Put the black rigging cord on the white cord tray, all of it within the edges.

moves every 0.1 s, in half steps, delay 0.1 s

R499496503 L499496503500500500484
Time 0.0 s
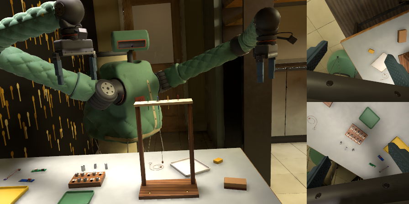C511 R439518456500600500434500425110e331482518 L605533491500600500434500425110e622497615

L487494499500504500500
L466490491500510500467
R500498504 L437486479500520500500
L411482470500528500483
L397480467500532500500
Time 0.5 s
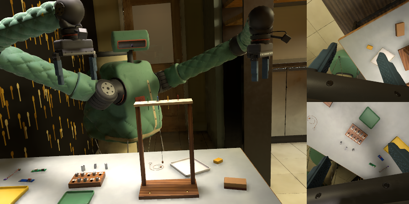C511 R439518456500600500434500425110e331483518 L593531486500600501424500434061e618496609

L393480467498534501483e456494436
L397482467498534501500e451492436
L397482467500532500484
L397482465500532500500
L396482463500532500500
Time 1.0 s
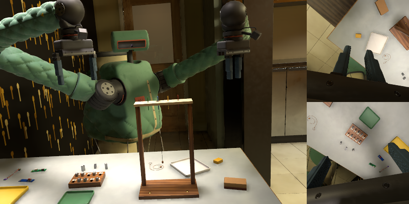C511 R439518456500600500434500425110e331482518 L565526476500600500408500460028e606494594

L396484463498534501500
L397484465498534501500
L395488466500534500500e429498434
L395488466500532500500
L395490466498532501500
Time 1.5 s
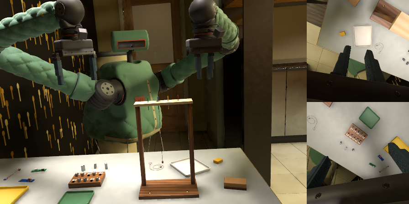C511 R439518456500600500434500425110e331482518 L537523466500600501400500490028e590492579

L397492465498532501500
L395496466500524500500
L394500464500512500500
L404506469
L423510476
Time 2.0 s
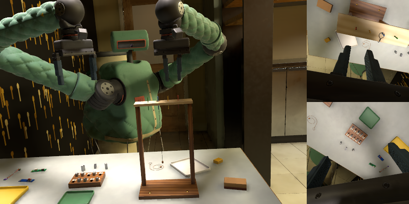C511 R439518455500600500434500425110e331482518 L510524456500600501400500507028e570493565

L448510485
L466510491
L481508497
hold
hold
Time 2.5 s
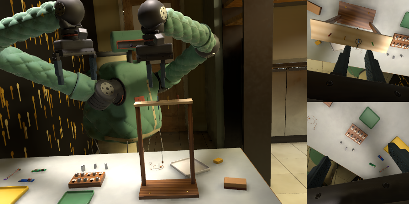C511 R439518456500600500434500425110e331482518 L502526453500600500400500507028e564494561

hold
hold
L500496504
L500494506
hold
hold
L500496504
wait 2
L499500503e484502492
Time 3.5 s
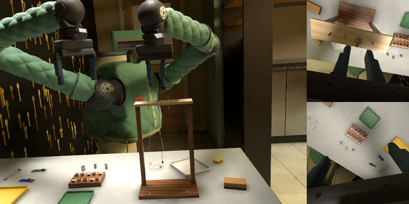C511 R439518456500600500434500425110e331482518 L502526453500600500400500507028e565494561

L498504501
L498506501
L498508501
L501510502
L501510502
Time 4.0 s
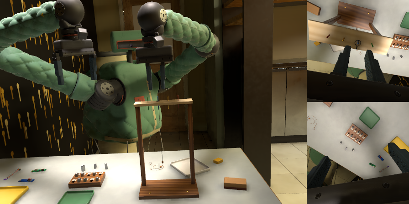C511 R439518456500600500434500425110e331482518 L501529453500600500400500507028e564494561

L500508504
L500508504
L499508503
L501508502
L499508503
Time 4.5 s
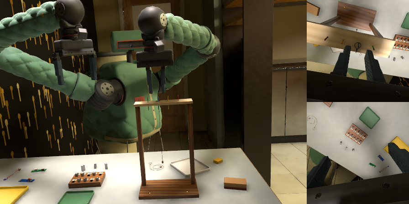C511 R439518456500600500434500425110e331482518 L501532453500600500400500507028e565496561

L502510504
L500510504
L502508504
L499508503
L499508503
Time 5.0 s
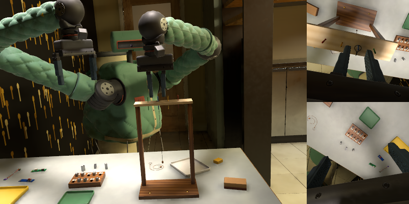C511 R439518456500600500434500425110e331482518 L501535453500600500400500507028e566497561

L500508504
L500508504
L500508504
L499506503
L499504503
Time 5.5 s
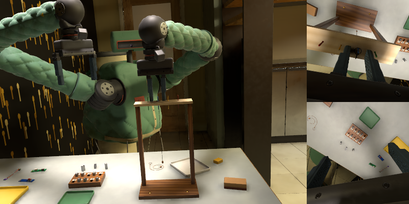C511 R439518456500600500434500425110e331482518 L501538453500600500400500507028e567499561

L499502503
L500496504
hold
hold
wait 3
L499496503500500500497
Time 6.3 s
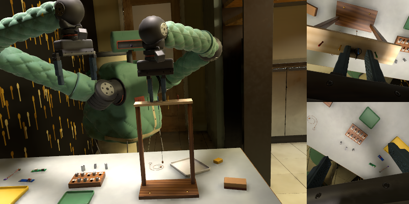C511 R439518456500600500434500425110e331482518 L501538453500600500400500507028e567499561

hold
hold
L502498504498500501497
hold
L501496502500500500497
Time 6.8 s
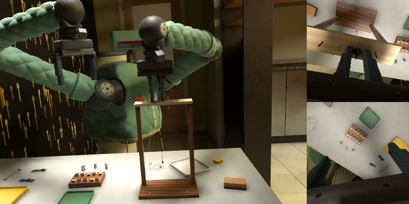C511 R439518456500600500434500425110e331482518 L502538453500600500400500507022e568499561

L499496503
L497496503500500500497
hold
L500496504500500500497
L502498504
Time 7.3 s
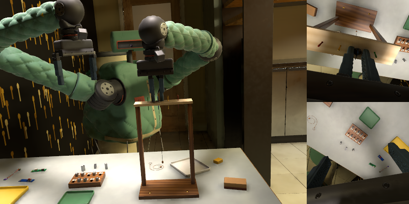C511 R439518456500600500434500425110e331482518 L501538453500600500400500507014e567499561

L502498504500500500497
hold
L499496503499500498497
hold
hold
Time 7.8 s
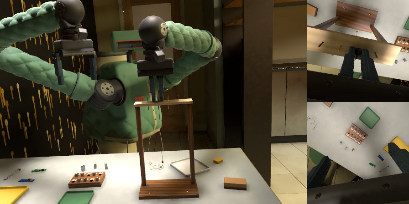C511 R439518456500600500434500425110e331482518 L501538453501600500400500507014e567499560

L502496504498500501497
hold
hold
L499488503
L498478501
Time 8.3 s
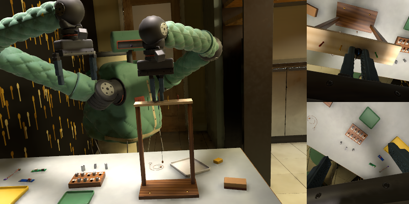C511 R439518456500600500434500425110e331482518 L502537453500600500400500507013e567498561

L498462501
L500450506
L514438522
L524432537
L530430546
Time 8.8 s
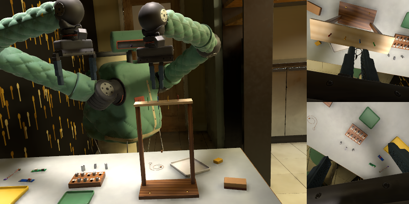C511 R439518456500600500434500425110e331482518 L504524456500600499400500507013e568492564

L527436543
L525442539
L523454538
L522472536
L524490537
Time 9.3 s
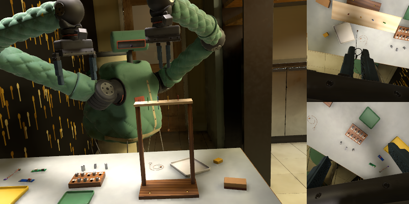C511 R439518456500600500434500425110e331482518 L510512466500600499400500507013e575486571

L524514537e530508514
L524534537e534516514
L522554536e540530512
L522570536e542538508
L522576536
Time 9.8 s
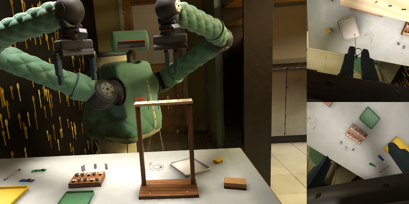C511 R439518456500600500434500425110e331482518 L517523475500600499400500507013e587490578

L523576538
L522576536
L521576535
L519568529
L516554528
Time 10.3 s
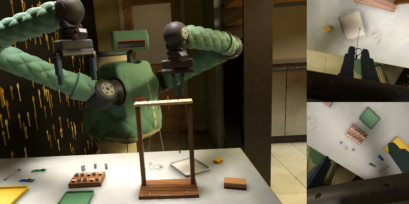C511 R439518456500600500434500425110e331482518 L523543483500600499400500507013e600501583

L511540521e515522505
L509524516
L505510511
hold
hold
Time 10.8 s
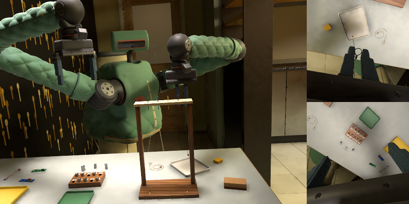C511 R439518456500600500434500425110e331482518 L524550486500600499400500507013e603503585

hold
hold
hold
hold
hold
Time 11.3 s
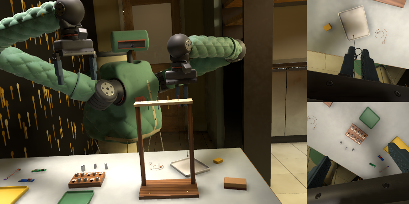C511 R439518456500600500434500425110e331482518 L524550486500600500400500507013e603503585

hold
hold
hold
hold
hold
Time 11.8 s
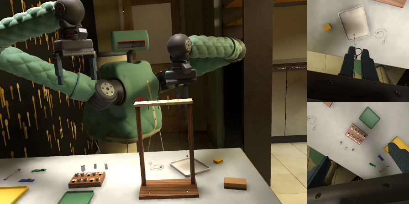C511 R439518456500600500434500425110e331482518 L524550486500600500400500507013e603503585

hold
hold
hold
hold
hold
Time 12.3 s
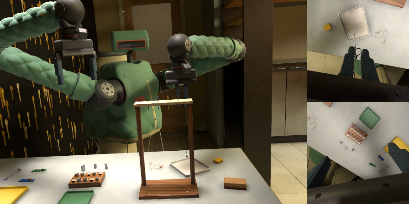C511 R439518456500600500434500425110e331482518 L524550486500600500400500507013e603503585

hold
hold
hold
hold
hold
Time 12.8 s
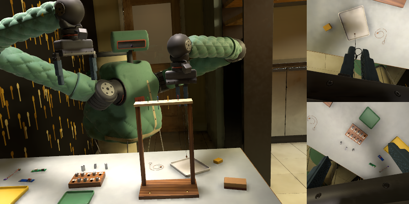C511 R439518456500600500434500425110e331482518 L524550486500600500400500507013e603503585

hold
L500500504
L502512510
L504528516
L499542513
L490552508
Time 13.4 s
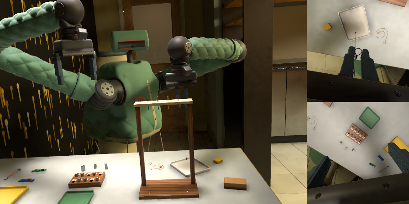C511 R439518456500600500434500425110e331482518 L525555488500600499400500507013e605506586

L482550493
L477550475
L483550464
L496550460e476532464
L511550465e484534472
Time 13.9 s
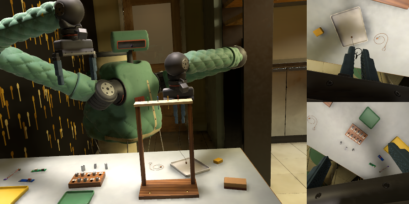C511 R439518455500600500434500425110e331482518 L521569482500600500400500507013e601514579

L524550470e491536480
L535550481e502538490
L540548492500500500500
L541548509
L535548522
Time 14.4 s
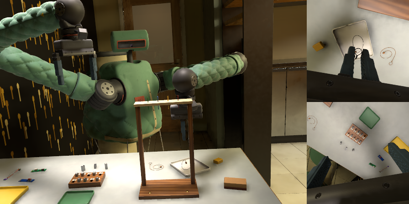C511 R439518456500600500434500425110e331482518 L529583476500600500400500507013e604522579

L525550535
L511550543
L494548542
L479550537
L465550521
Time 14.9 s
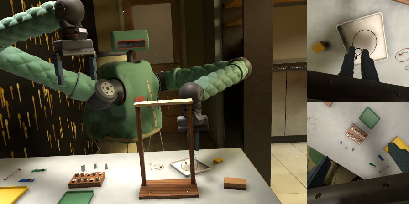C511 R439518456500600500434500425110e331482518 L532597485500600500400500507013e610529583

L460548508
L465544493e473526468
L476536484
L486526482
L496516486
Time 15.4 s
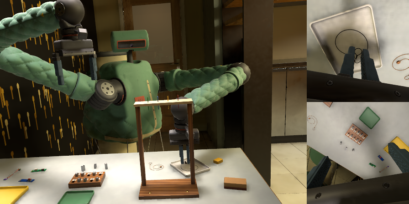C511 R439518455500600500434500425110e331482518 L524609484500600500400500507013e606534578

hold
L500500500
hold
hold
hold
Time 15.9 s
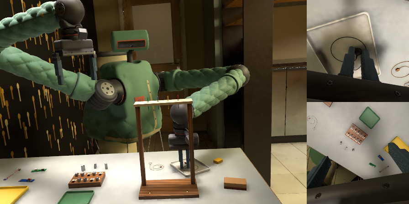C511 R439518456500600500434500425110e331482518 L523611483500600500400500507013e605535577

hold
hold
hold
L499496503
hold
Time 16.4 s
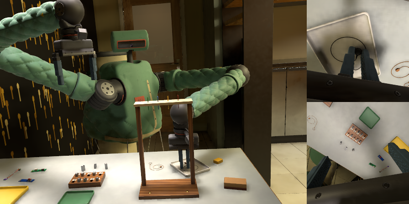C511 R439518456500600500434500425110e331482518 L523611483500600500400500507013e605535577

hold
hold
hold
hold
hold
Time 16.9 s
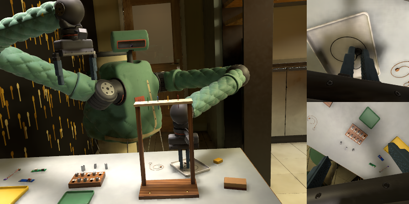C511 R439518456500600500434500425110e331482518 L523611483500600500400500507013e605535577

hold
hold
hold
hold
hold
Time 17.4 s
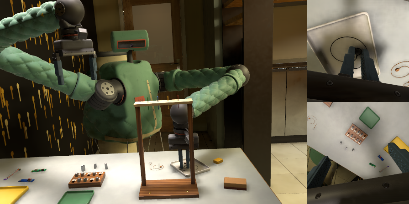C511 R439518456500600500434500425110e331482518 L523611483500600500400500507013e605535577

hold
hold
hold
hold
hold
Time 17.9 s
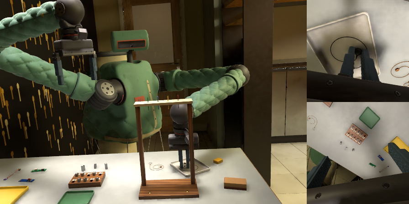C511 R439518456500600500434500425110e331482518 L523611483500600500400500507013e605535577

hold
hold
hold
hold
hold
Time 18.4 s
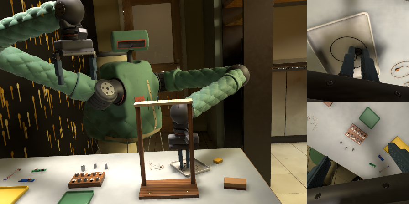C511 R439518456500600500434500425110e331482518 L523611483500600500400500507013e605535577

hold
hold
hold
hold
hold
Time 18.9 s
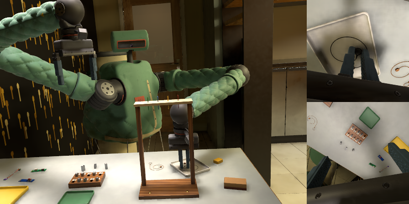C511 R439518456500600500434500425110e331482518 L523611483500600500400500507013e605535577

hold
hold
hold
hold
hold
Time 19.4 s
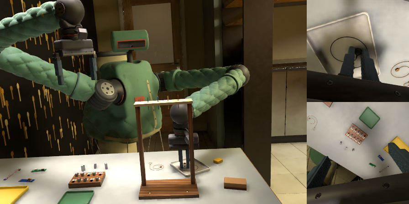C511 R439518456500600500434500425110e331482518 L523611483500600500400500507013e605535577

hold
hold
hold
hold
hold
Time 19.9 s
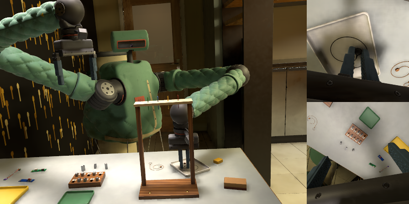C511 R439518456500600500434500425110e331482518 L523611483500600500400500507013e605535577

L501498502500500500509
hold
hold
L499496503
L499494503
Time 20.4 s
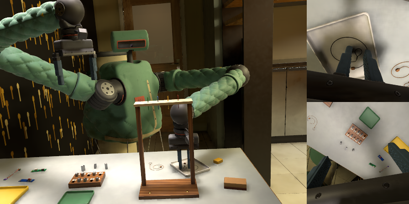C511 R439518456500600500434500425110e331482518 L523611482500600500400500507022e605535577

L499484503
L500468504
L500442506
L501420513500500500540
L500404526500500500540
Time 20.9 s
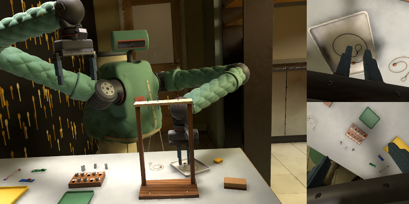C511 R439518456500600500434500425110e331482518 L523603483500600500400500507022e606529579

L502400540500500500540
L504406550500500500540e517454530
L504420555500500500540e518458532
L503446544500500500537e512470523
L502466530
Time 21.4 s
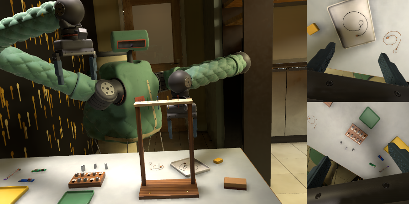C511 R439518456500600500434500425110e331482518 L524580494500600499400500507104e610517587

hold
L500494506
hold
hold
hold
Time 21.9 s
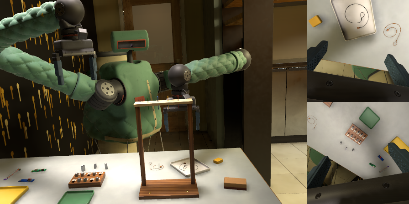C511 R439518455500600500434500425110e331482518 L524578496500600500400500507110e611516588

hold
hold
hold
hold
hold
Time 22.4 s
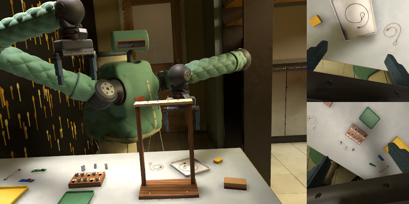C511 R439518456500600500434500425110e331482518 L524578496500600500400500507110e611516588

hold
hold
hold
hold
hold
